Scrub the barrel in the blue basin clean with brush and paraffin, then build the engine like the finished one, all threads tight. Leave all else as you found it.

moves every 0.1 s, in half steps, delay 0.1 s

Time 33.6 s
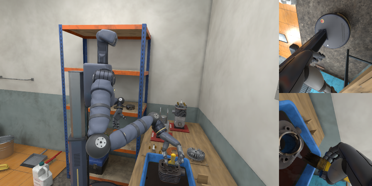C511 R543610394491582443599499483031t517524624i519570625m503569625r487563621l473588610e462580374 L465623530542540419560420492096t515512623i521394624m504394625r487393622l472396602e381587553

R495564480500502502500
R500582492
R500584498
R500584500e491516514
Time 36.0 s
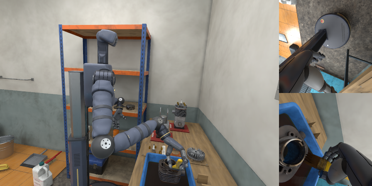C511 R549619396492582443599500485031t515524624i521570625m503569625r487564622l473588610e465583378 L465624530542540419560420491096t515512623i521394624m504394625r487393622l472396602e381587553

R456514506
R440506509
R440506511t502542482i500474490m502485494r501498499
R484504503
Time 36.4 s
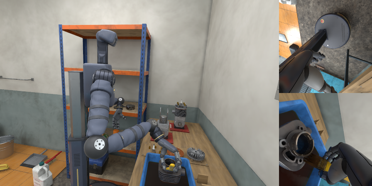C511 R540621397493582443599499485031t515524624i520570625m503569626r487565622l472588610e459583376 L465623530542540419560420491096t515512623i521394624m504394625r487393622l472396602e381587553

R532504497
R554504494i499475491r500495498e540504510
R546504494t509544481i498478492m500486494r500492497
R502502500t515545481i498481493
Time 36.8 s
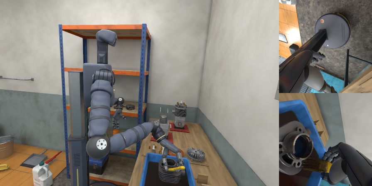C511 R545621397492582443599500486031t507522624i522566624m505569626r487567622l473588610e461583377 L465623529542540419560420491096t515512623i521394624m504394625r487393622l472396602e381587553

R458500508
R450502508
R472504505t506544481i500476492r501496499
R516506501
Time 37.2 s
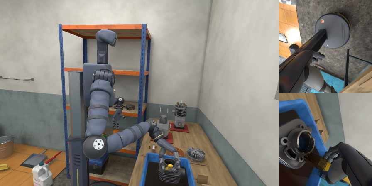C511 R540621397493582443599499485031t517524624i520571625m504569625r487563621l473588610e458582376 L465623529542540419560420491096t515512623i521394624m504394625r487393622l472396602e381587553

R546506496t502541482i500473491m500485494
R536504498
R504504504t509544481i498477492m500486494
R466502507
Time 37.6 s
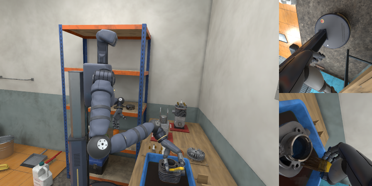C511 R545621396492582443599500485031t509522624i523567624m504569625r487566622l473588610e462583377 L465624529542540419560420491096t515512623i521394624m504394625r487393622l472396602e381587553

R448502510t513545480i498479492
R476504507
R518506501t504542481i499474490e516500501
R550506496
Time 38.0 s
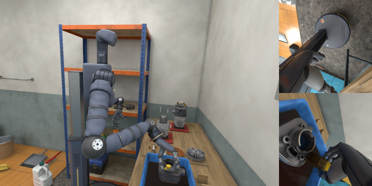C511 R540621397492582443599499485031t517524624i521570625m504569625r488563621l473588610e457583376 L465623529542540419560420491096t515512623i521394624m504394625r487393622l472396602e381587553

R564504493
R544504496
R516502501
hold
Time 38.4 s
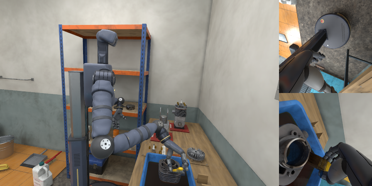C511 R549622396492582443599500486031t515523624i519569624m504569625r487564621l473588610e464583378 L465624529542540419560420491096t515512623i521394624m504394625r487393622l472396602e381587553

hold
R480462503500502500500
R460424502
R459432484500504500500
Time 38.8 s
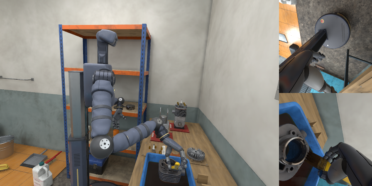C511 R547616396492582443599500485031t517523624i519570624m504569625r488563621l473588610e464583377 L465624529542540419560420492096t515512623i521394624m504394625r487393622l472396602e381587553

R469466467500506500500
R483516467
R493560476498504502500t502543481i501474491r500499500
R498582490e482512509
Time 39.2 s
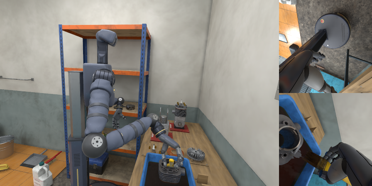C511 R541613391490582444598500482031t517523624i519570624m504568625r488562621l473588610e459579372 L465623529542540419560420491096t515512623i521394624m504394625r487393622l472396602e381587553

R500584498e487514513
R500584500e487518517
R500578500
R504550500
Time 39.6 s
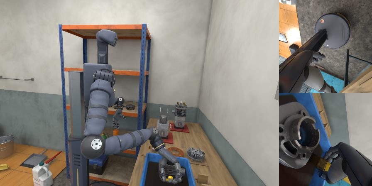C511 R541632390489581443598500481031t517523624i520570625m504569625r488563621l473588610e456582375 L465623530542540419560420491096t515512623i521394624m504394625r487393622l472396602e381587553

R510520500
R512504497
R510498498
R502498500t501543481
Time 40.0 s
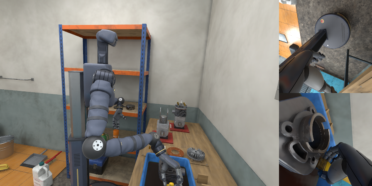C511 R542637389489581443598500481031t517523624i520570625m504569625r488563621l473588610e456584378 L465623529542540419560420491096t515512623i521394624m504394625r487393622l472396602e381587553

R492498502
R488490503
R490474502
R492446502
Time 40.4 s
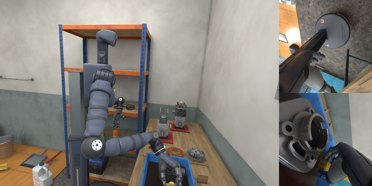C511 R541635390489582443598500481031t515523624i520570625m504569625r487564621l473588610e456584377 L465623529542540419560420491096t515512623i521394624m504394625r487393622l472396602e381587553

R498416502
R502400502e519474473
R502402508500498500500
R507430526500496500500
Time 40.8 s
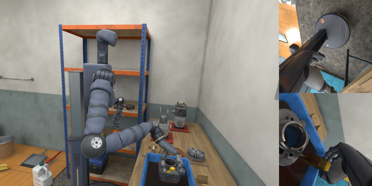C511 R541617390490582443598500482031t515524624i520570625m504569625r487564621l473588610e457580373 L465623529542540419560420491096t515512623i521394624m504394625r487393622l472396602e381587553

R518466537500494500500
R533514531
R545548516500498500500
R534554505
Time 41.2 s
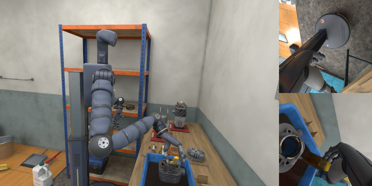C511 R546613396491582443599500485031t515524624i520570625m504569625r487564621l473588610e464581375 L465623530542540419560420492096t515512623i521394624m504394625r487393622l472396602e381587553

R514542499
R486528503
R462516506
R438512513t504542482r501495499
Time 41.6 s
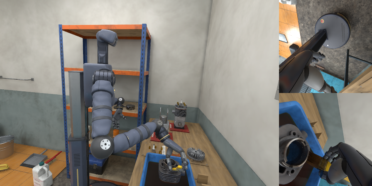C511 R548621396492582443599499485031t514524624i520570625m504570625r487565622l473588610e464584378 L465623529542540419560420491096t515512623i521394624m504394625r487393622l472396602e381587553

R437508515
R480500505
R528502495m501485494r500497499e524498501
R554502492
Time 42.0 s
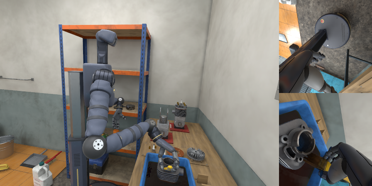C511 R540622398492582443599499485031t514524624i520570625m504570625r488565622l473588610e458583377 L465623530542540419560420492096t515512623i521394624m504394625r487393622l472396602e381587553

R550502492
R502502500
R454500508
R446500508
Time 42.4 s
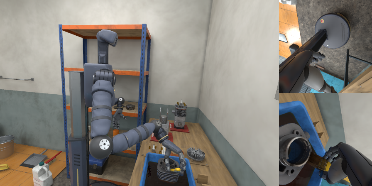C511 R545622397492582443599499485031t514524624i520570625m504570625r487565622l473588610e463583378 L465624530542540419560420491096t515512623i521394624m504394625r487393622l472396602e381587553

R468502505r500495499
R514502497
R548502492
R538502494t505542481r501498499
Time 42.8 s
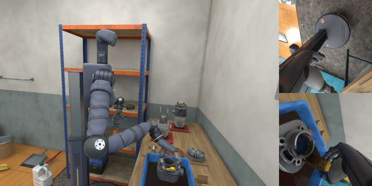C511 R543622398492582443599499485031t514524624i520570625m504570625r487565622l472588610e459583377 L465623530542540419560420491096t515512623i521394624m504394625r487393622l472396602e381587553

R504500500
R466500505
R446500508r500494498
R474502503
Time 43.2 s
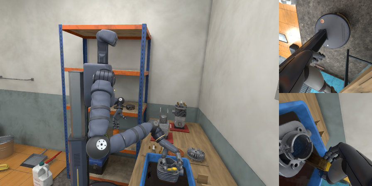C511 R542622398492582443599499485031t514524624i520570625m504570625r487565622l473588610e460583377 L465623529542540419560420491096t515512623i521394624m504394625r487393622l472396602e381587553

R518502497
R552502492r501496499
R562502491
R540500494
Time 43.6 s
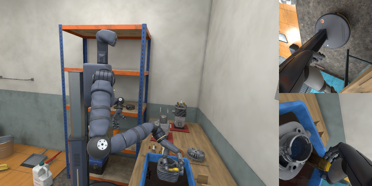C511 R547622397492582443599500485031t514524624i520570625m504570625r487565622l472588610e461584378 L465623530542540419560420491096t515512623i521394624m504394625r487393622l472396602e381587553

R512500497
hold
hold
hold
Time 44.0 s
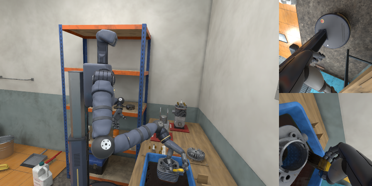C511 R550622397492582443599500485031t514524624i520570625m504569625r488565622l473588610e465584379 L465623530542540419560420491096t515512623i521394624m504394625r487393622l472396602e381587553

hold
R502466500t506542481e512488489
R504434502502500500500
R514438503508500500500
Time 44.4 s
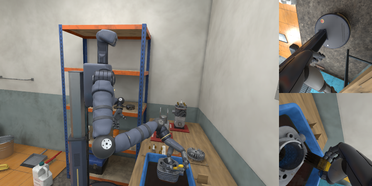C511 R550619397492582443599500485031t515524624i520570625m504569625r488564622l473588610e466583378 L465623530542540419560420491096t515512623i521394624m504394625r487393622l472396602e381587553

R524460509516500499500
R541478514526502497500t503543481m500486495r500498499
R555494518534502495500
R557504518536502492500
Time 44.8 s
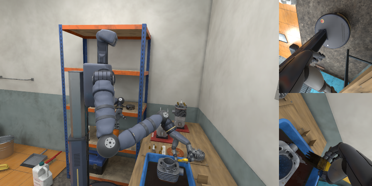C511 R557610400493590457599500485031t516523624i520570625m504569625r488564621l473588610e471583379 L465623530542540419560420491096t515512623i521394624m504394625r487393622l472396602e381587553

R555508516534502493500r500496499
R555510516534502493500
R557512518536502492500
R555518516536502494500r500498500
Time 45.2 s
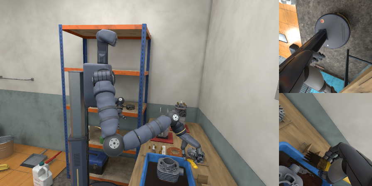C511 R570612404497598482599500483031t516523624i520570625m503569625r487563621l472588610e475585384 L465623529542540419560420491096t515512623i521394624m504394625r487393622l472396602e381587553

R555524512534502495500
R550534506530502493500
R544544500526502493500r500499500
R542554494522502495500
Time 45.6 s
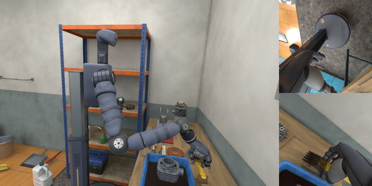C511 R581619408501600507598500482031t516524624i520570625m503569625r487564622l472588610e480587389 L465624530542540419560420491096t515512623i521394624m504394625r487393622l472396602e381587553

R538562492520502497500
R528556493514502497500
R516546495506500498500
R506534498502500498500
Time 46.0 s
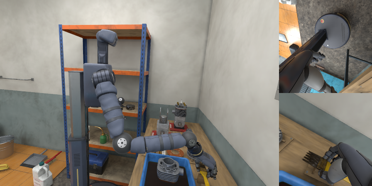C511 R589631407503598520598501481031t516524624i520570625m503569625r487564622l472588610e483588394 L465624529542540419560420491096t515512623i521394624m504394625r487393622l472396602e381587553

R500526498
hold
R498504500t502542482r500499500
hold
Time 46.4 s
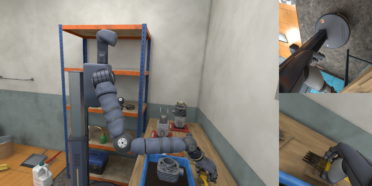C511 R589635406504598520598500481031t516524624i520570625m503569625r487564622l472588610e484588395 L465623530542540419560420491096t515512623i521394624m504394625r487393622l472396602e381587553

hold
Rt501523494i501486497m501493498r500499500
Rt501500500i500500501m500499500
Rt501499500i500502500m500501500r500501500l500501500
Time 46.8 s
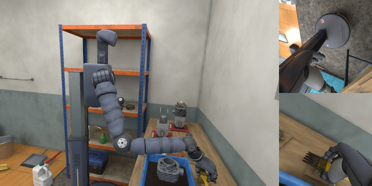C511 R589635406504598520598500481032t514523624i520570625m504569625r487565622l472588610e484588395 L465623530542540419560420491096t515512623i521394624m504394625r487393622l472396602e381587553

Rt501498500i499503500m500503500r500503500l500503499
Rt500498500i499504500m500504500r500505500l500504499
Rt500492499i500509500m500508500r500509500l500507497
Rt500486499i501520500m500513500r500514500l500511495
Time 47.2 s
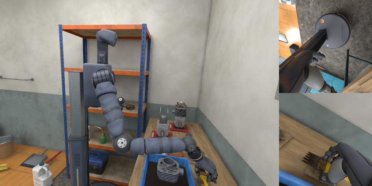C511 R589635407504598520598500481039t515519625i520572625m503573626r487568622l472591609e483588395 L465623530542540419560420491096t515512623i521394624m504394625r487393622l472396602e381587553

Rt500490500i501521500m500510500r500513500
Rt500496500i501509500r500510499l500504499
Ri501496500l500499501
Ri500493500l500496502
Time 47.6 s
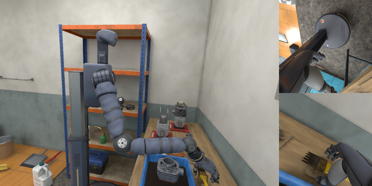C511 R589636406503598520598501481065t515508624i521591625m503584626r487584622l472600605e484589395 L465623529542540419560420491096t515512623i521394624m504394625r487393622l472396602e381587553

Rt500501500l500496502
Rl500496502
R502498500l500495502
Rl501494502
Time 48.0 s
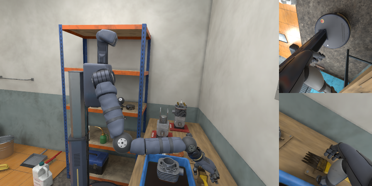C511 R589635407503598520598501481061t515509624i521585625m503584626r487585621l472595607e484588395 L465623529542540419560420491096t515512623i521394624m504394625r487393622l472396602e381587553

Rl501494502
R498488500l500497501
R498464500l500498500
R498448500l499500500
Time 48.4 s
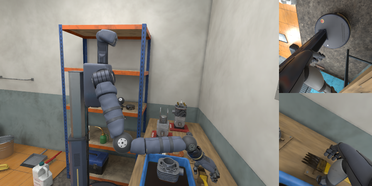C511 R589633407503598520598501481061t515509624i521585625m503584626r487585621l472588609e484588395 L465623530542540419560420491096t515512623i521394624m504394625r487393622l472396602e381587553

R500444500l500499500
R500456500
R500480500
hold
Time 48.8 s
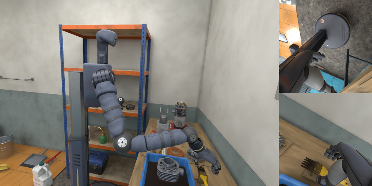C511 R589623407504598520598500481061t515509624i521585625m503584626r487585621l472587609e484587392 L465623530542540419560420491096t515512623i521394624m504394625r487393622l472396602e381587553

hold
Ri500501501m501500500
Rt500495501i501506501m501504500r501493499l500498500
Rt500488501i502510501m501511501r501474489l502482499
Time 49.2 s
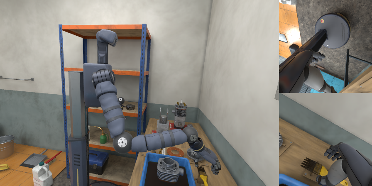C511 R589623407503598520598501481062t515509624i521586626m504584626r487585621l472587609e484586392 L465623529542540419560420491096t515512623i521394624m504394625r487393622l472396602e381587553

Rt500482499i503516499m502517500r502458466l506460486
Rt500485498i502515498m502517499r502466451l506456461
Rt500491498r501485460l503474454
Rl501494471
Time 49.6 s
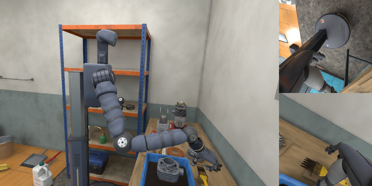C511 R589623407503598520598501481095t515492624i523603625m506601626r489542587l478544592e484586392 L465623530542540419560420491096t515512623i521394624m504394625r487393622l472396602e381587553

Rr501500495
Rr501500498l501500498
Rl501500498
hold
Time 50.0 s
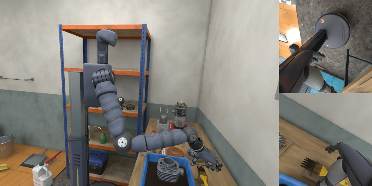C511 R589623407503598520598501481096t515488623i524606624m506606625r490540567l479538563e484586392 L465623530542540419560420491096t515512623i521394624m504394625r487393622l472396602e381587553

Rl500500498
hold
hold
Rl500501499
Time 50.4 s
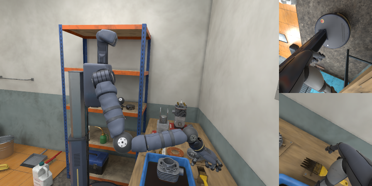C511 R589623407503598520598501481096t515488623i524606624m506606625r490540566l479538561e484586392 L465623530542540419560420491096t515512623i521394624m504394625r487393622l472396602e381587553

hold
hold
hold
hold
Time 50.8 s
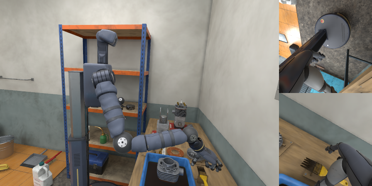C511 R589623407503598520598501481096t515488623i524606624m506606625r490540566l479539560e484586392 L465623530542540419560420491096t515512623i521394624m504394625r487393622l472396602e381587553

hold
hold
hold
hold
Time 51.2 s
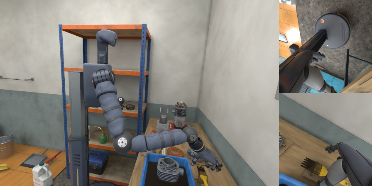C511 R589623407503598520598501481096t515488623i524606624m506606625r490540566l479539560e484586392 L465623530542540419560420491096t515512623i521394624m504394625r487393622l472396602e381587553

hold
hold
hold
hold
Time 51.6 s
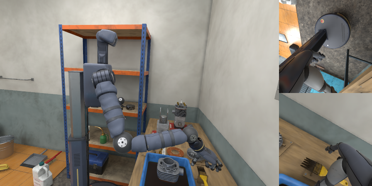C511 R589623407503598520598501481096t515488623i524606624m506606625r490540566l479539560e484586392 L465623530542540419560420491096t515512623i521394624m504394625r487393622l472396602e381587553

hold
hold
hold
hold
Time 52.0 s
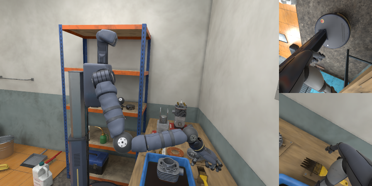C511 R589623407503598520598501481096t515488623i524606624m506606625r490540566l479539560e484586392 L465623530542540419560420491096t515512623i521394624m504394625r487393622l472396602e381587553

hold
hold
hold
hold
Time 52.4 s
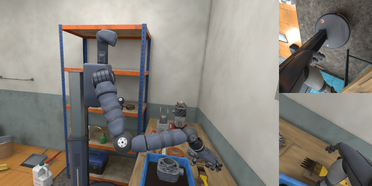C511 R589623407503598520598501481096t515488623i524606624m506606625r490540566l479539560e484586392 L465623530542540419560420491096t515512623i521394624m504394625r487393622l472396602e381587553

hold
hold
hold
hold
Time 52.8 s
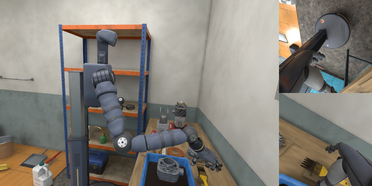C511 R589623407503598520598501481096t515488623i524606624m506606625r490540566l479539560e484586392 L465623530542540419560420491096t515512623i521394624m504394625r487393622l472396602e381587553

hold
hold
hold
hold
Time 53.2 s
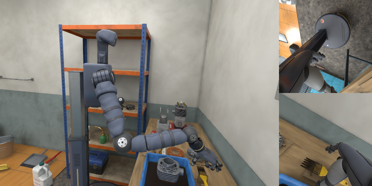C511 R589623407503598520598501481096t515488623i524606624m506606625r490540566l479539560e484586392 L465623530542540419560420491096t515512623i521394624m504394625r487393622l472396602e381587553

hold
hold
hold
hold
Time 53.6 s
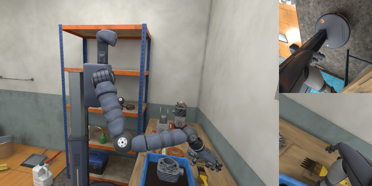C511 R589623407503598520598501481096t515488623i524606624m506606625r490540566l479539560e484586392 L465623530542540419560420491096t515512623i521394624m504394625r487393622l472396602e381587553

R464480512496504500500t500506501i500497501m500497500
R427460523492506500500t500508501i500495501m500494500
R413456528490506502500t500507501
R415460528490506502500i500494500m500494500
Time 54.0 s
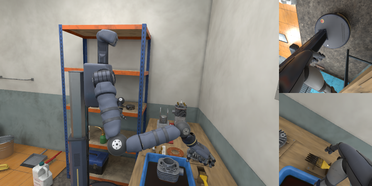C511 R579618410504599516598500478092t515495624i524602625m506602625r490540566l479539560e478588390 L465624529542540419560420491096t515512623i521394624m504394625r487393622l472396602e381587553

R419472525490506502500t500507502i500496501m500497501r500500499l500500499
R421486525488506505500t500500501i500498500m500498500r499500500l501500500
R419500527488506505500t500499500
R419510527490506504500r500500501
